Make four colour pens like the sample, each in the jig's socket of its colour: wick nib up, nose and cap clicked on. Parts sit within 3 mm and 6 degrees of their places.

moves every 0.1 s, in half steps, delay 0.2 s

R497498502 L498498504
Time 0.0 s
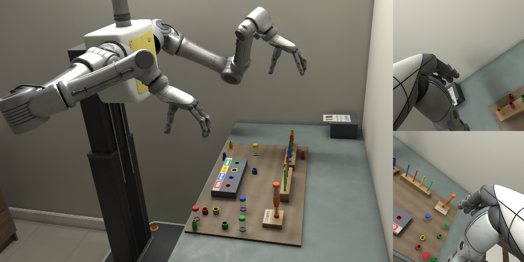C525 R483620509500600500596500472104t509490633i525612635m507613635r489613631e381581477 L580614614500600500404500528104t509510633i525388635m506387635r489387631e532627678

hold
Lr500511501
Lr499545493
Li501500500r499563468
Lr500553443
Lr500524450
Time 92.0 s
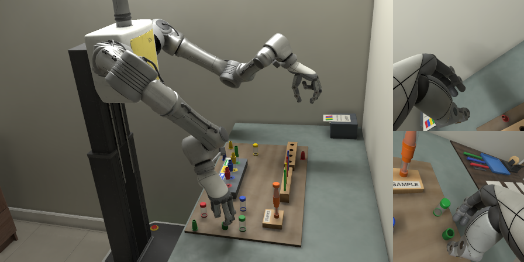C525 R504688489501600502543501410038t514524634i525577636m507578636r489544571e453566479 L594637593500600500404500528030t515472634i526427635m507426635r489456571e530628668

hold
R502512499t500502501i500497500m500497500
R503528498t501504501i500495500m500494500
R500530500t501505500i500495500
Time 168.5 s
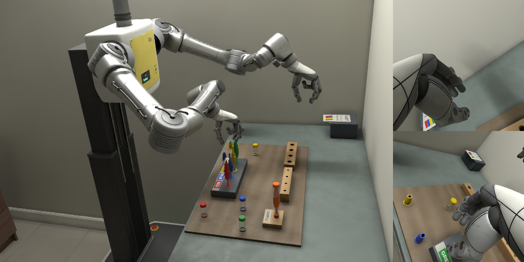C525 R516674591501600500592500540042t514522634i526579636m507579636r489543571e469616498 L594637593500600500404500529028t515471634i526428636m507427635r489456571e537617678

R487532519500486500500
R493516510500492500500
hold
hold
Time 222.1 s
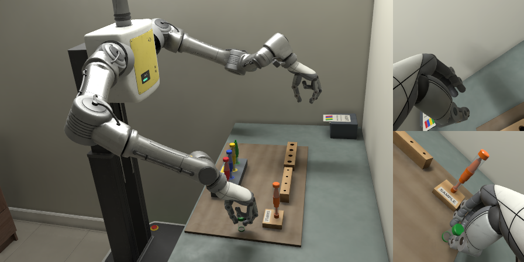C525 R518689485500600500599500488013t516533634i526563635m506561635r489544568e422590472 L594637593500600500404500529028t515471634i526428636m507427635r489456571e537617678

R498464507t501515496r500500497
R499438518t501515495i499492497r500501497
R502420536500496500500t501515496r500501497
R503414555500494500500t501516495m499492496r500501497
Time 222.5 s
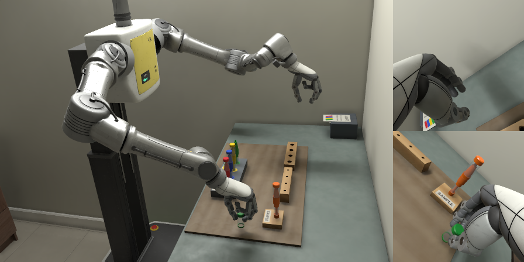C525 R518682486500600500599500488012t516533634i525562635m507561635r489544564e421585472 L594637593500600500404500529028t515471634i526428636m507427635r489456571e537617678

R503422572500496500500t501519494i498491496m499491495r500501498
R504432584500496500500t502521493i498490496m499490495
R505440588501494502500t502522492i497489496r500501499
R506448592501494502500t501522492r499501499
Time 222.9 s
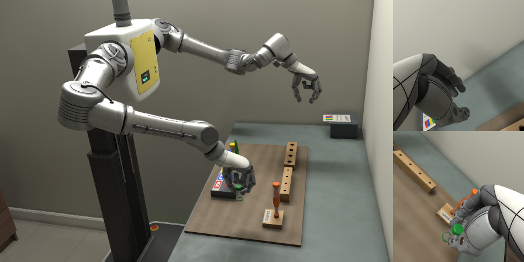C525 R519665500501600500600499492011t516533634i526562635m506560634r489545561e420578472 L594637593500600500404500528028t515471634i526428636m507427635r489456571e537617678

R505454598500494500500t501521493
R504460601500494500500t501520493
R504464601500494500500t501520493
R505468602500494500500t501520493
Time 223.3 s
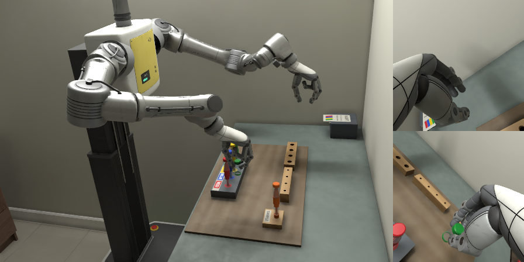C525 R520655521501600500600499496011t516534634i525563635m505560635r488546560e427579472 L594637593500600500404500529028t515471634i526428636m507427635r489456571e537617678

R507474604501494502500t501520493
R506478607501494502500t500520493
R505484605500494500500t500520493e588530530
R505490605500494500500t500520493e593530536
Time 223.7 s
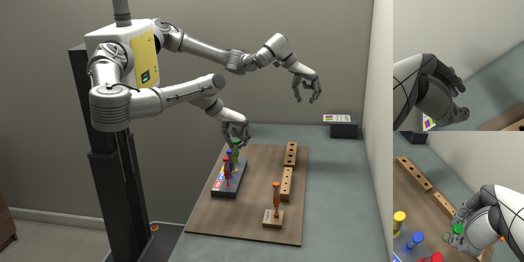C525 R521649543500600500600500500011t516534634i525563635m505560635r488546560e442585475 L594637593500600500404500529028t515471634i526428636m507427635r489456571e537617678

R505496605500494500500t500520493
R504508604500494500500t500520493
R504516594500494500500t500520493
R502522568t500520493
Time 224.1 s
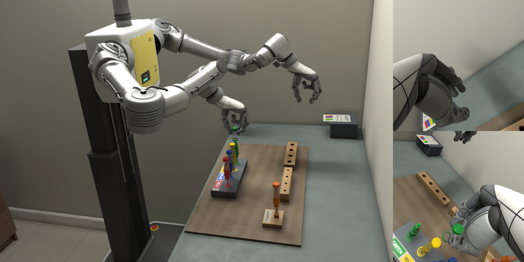C525 R523649566500600500600500504011t516534634i525563635m505560635r488546560e462593485 L594637593500600500404500528028t515471634i526428636m507427635r489456571e537617678

R501522539t499517495i498489496m501492496
R499512516t498514496i499490497m501493497
Rt498513496i499491497
Rt498514496m500494497
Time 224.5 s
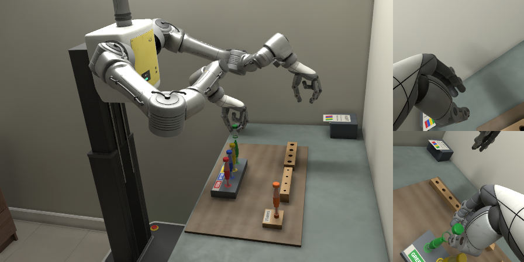C525 R524653576500600500600500506012t516533634i525562635m507560635r488546560e470599491 L594637593500600500404500529028t515471634i526428636m507427635r489456571e537617678

R497498502t498515496
R497500502t499518494i498491496m499492496
R498510501t499522492i497489495m499490495
R499522498t499523492
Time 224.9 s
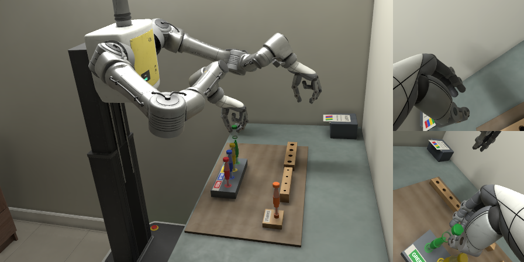C525 R523653576500600500600500506012t516533634i526562635m507560635r488546560e470599491 L594637593500600500404500529028t515471634i526428636m507427635r489456571e537617678

R499536498t499522492
R498544501t499522493
R497538502t499522493i498488496
R498528501t499522493
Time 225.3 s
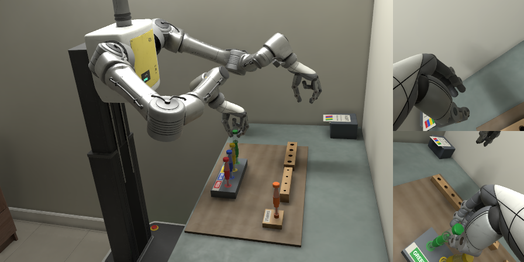C525 R524661575500600500600500506012t516534634i525562635m507560635r488546560e469603491 L594637593500600500404500529028t515471634i526428636m507427635r489456571e537617678

R498520501t499522492
R497516502t499522492
R497516502t499523492i497487495m499489495
R498522501t500527490i497486494m499488494
